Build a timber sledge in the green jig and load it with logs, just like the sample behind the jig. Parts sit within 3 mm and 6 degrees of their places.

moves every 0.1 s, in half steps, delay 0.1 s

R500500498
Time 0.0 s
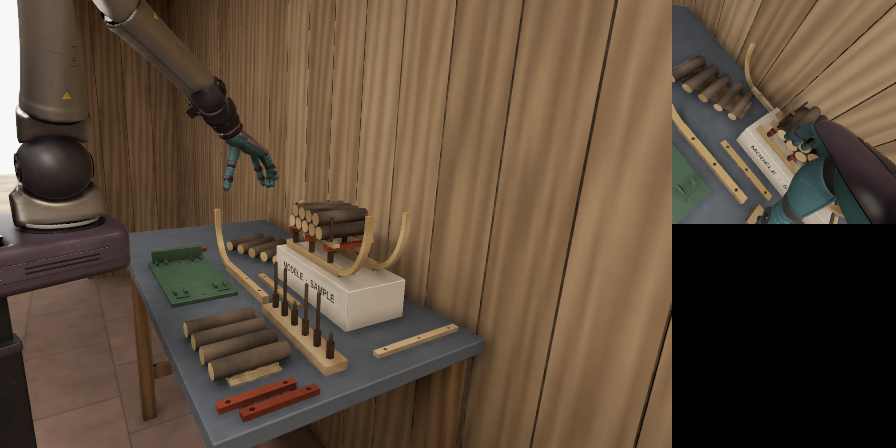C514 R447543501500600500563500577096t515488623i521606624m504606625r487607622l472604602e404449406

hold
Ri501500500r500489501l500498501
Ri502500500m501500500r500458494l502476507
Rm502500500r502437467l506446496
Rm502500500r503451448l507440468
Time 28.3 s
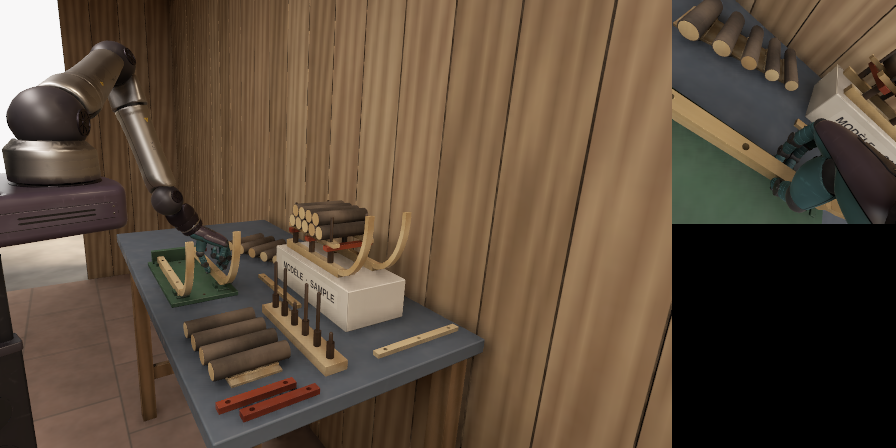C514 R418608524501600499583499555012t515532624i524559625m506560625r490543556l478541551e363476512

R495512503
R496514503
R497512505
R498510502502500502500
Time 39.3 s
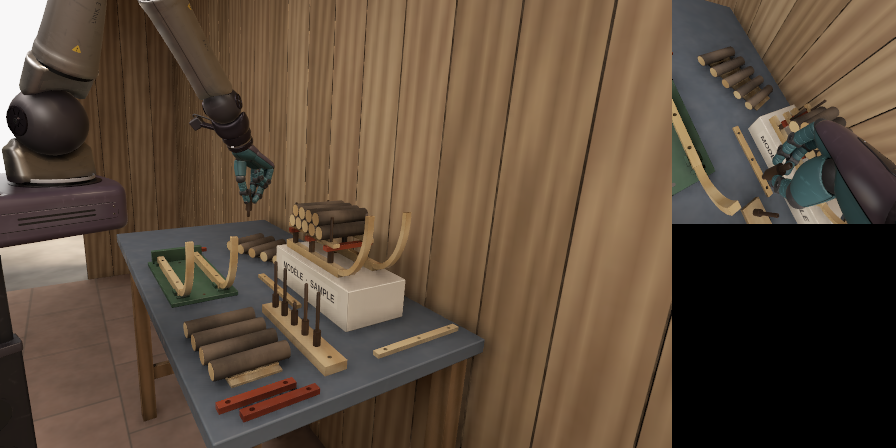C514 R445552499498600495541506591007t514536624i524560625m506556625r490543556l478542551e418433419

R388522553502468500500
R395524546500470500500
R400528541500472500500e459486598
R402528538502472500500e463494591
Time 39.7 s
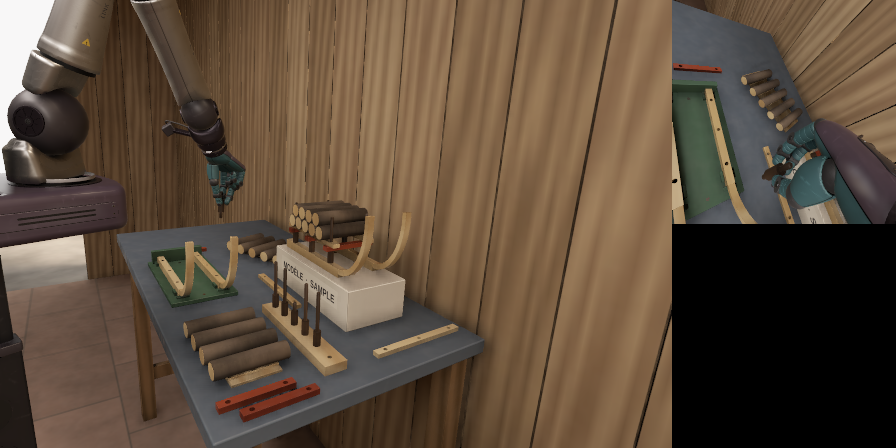C514 R426556508500600494523506597007t514536624i524560625m506556625r490543556l478542551e411428438

R399534537502472500500e474502591
R393544538502470500500e479512600
R391560538502468500500e487526615
R393570538502466500500e489540627
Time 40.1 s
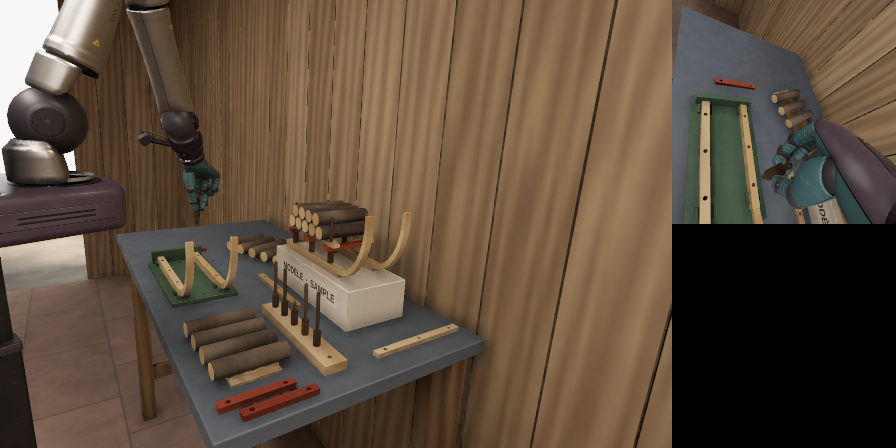C514 R408564515501600496504504600007t514536624i524560625m506556625r490543556l478542551e407430456

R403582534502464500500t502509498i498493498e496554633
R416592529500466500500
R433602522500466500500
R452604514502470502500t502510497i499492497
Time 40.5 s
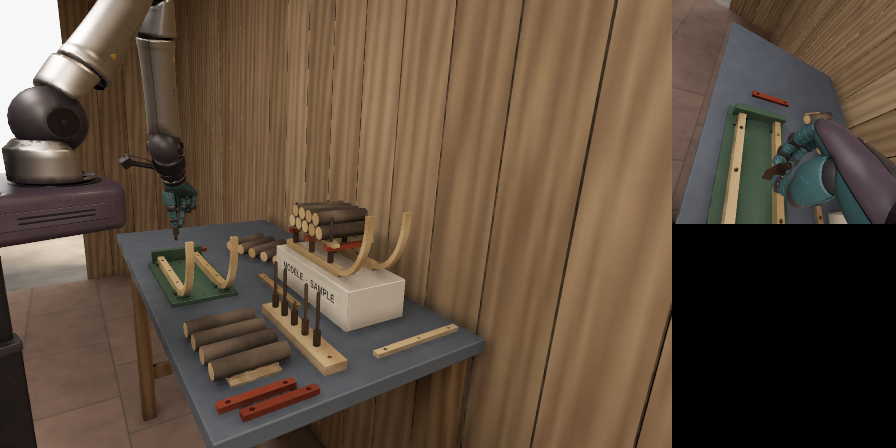C514 R392580521502600496483505598007t515536624i523560625m506556625r490543556l478542551e407441480

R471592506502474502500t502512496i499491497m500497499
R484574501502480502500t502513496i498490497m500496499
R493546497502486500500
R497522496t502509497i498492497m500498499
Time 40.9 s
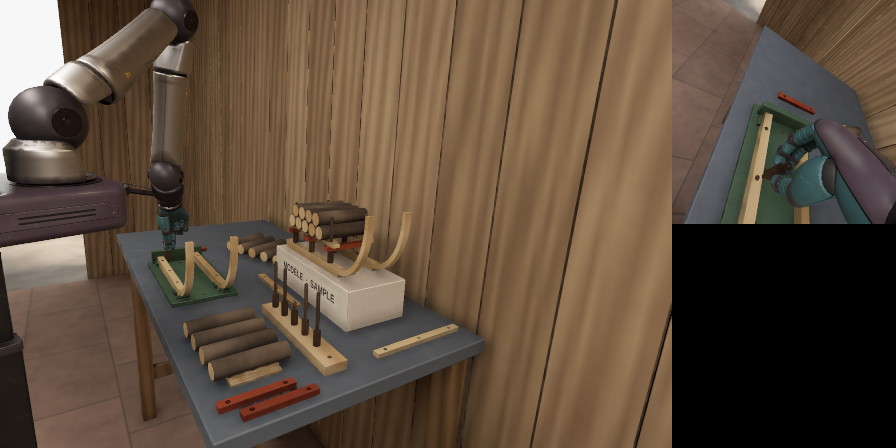C514 R388595523502600497470504595006t514536624i524559626m506555625r490543556l478542551e412455492

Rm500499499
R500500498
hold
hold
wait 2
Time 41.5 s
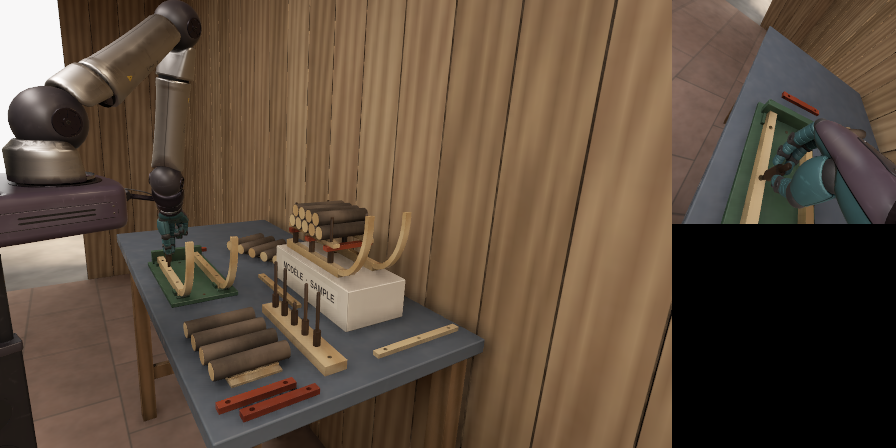C514 R388596523502600497469503595007t515536624i523559625m506556625r490543556l478542551e412456493

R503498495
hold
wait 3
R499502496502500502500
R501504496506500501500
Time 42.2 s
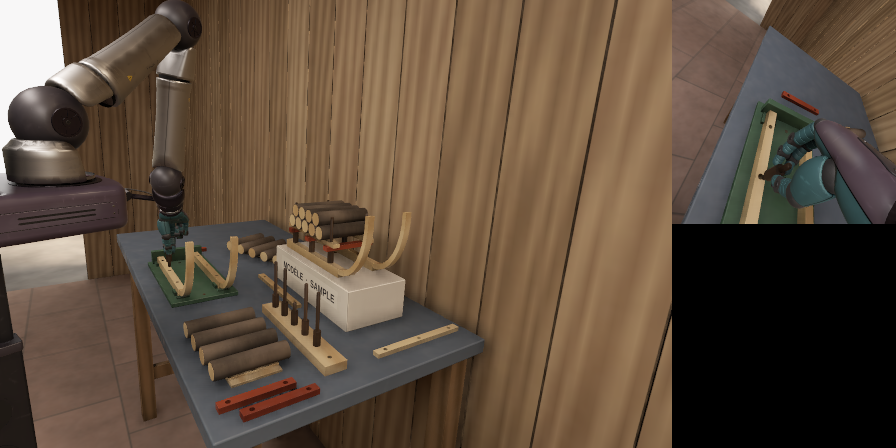C514 R388595522502600497469503595007t515536624i523559625m506556625r490543556l478542551e412456493

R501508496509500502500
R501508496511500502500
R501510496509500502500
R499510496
